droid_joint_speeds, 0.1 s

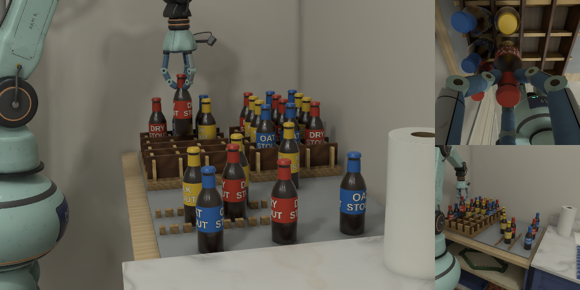R joints -24 13 97 -2 65 145, 433 185 251, 1 0 -100, -51 -86 0, 19, tips 0 -17 146, 16 9 146, -15 10 146. Torso joints 317. Base. Camera 226 -1505 511, 17 95 -25, 98 -18 -3

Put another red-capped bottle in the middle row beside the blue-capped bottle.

[0.03, 0.11, 0.15, 0.00, -0.26, -0.02, 0.82, 0.000, 0.000, 0.000, 0.000, 0.000, 0.000, 0.000, 0.000, 0.000, 0.000, 0.000, 0.000, 0.00]
